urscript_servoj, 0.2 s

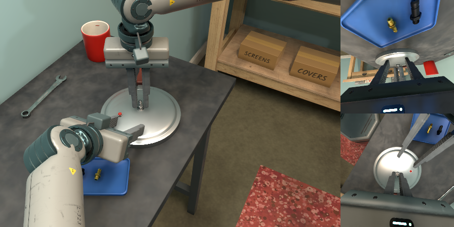R joints 81 18 -85 73 -98 90 -66, 708 -86 56, 0 0 -100, 87 50 0, 15. L joints 67 28 -78 78 -70 47 126, 703 -16 41, 8 -80 -60, 99 11 0, 57. Torso joints 663. Camera 400 364 599, 31 -61 -73, -88 -47 2
servoj([1.4220, 0.3191, -1.4807, 1.2670, -1.7168, 1.5642, -1.1544]) # right
rq_move(225) # right
servoj([1.1668, 0.4954, -1.3658, 1.3556, -1.2139, 0.8155, 2.2043]) # left
rq_move(142) # left
set_torso([0.663])

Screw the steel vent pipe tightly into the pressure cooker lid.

servoj([1.4352, 0.3172, -1.5077, 1.2595, -1.6967, 1.5482, -1.7849]) # right
rq_move(224) # right
servoj([1.1640, 0.4895, -1.3780, 1.3481, -1.2288, 0.8115, 2.2079]) # left
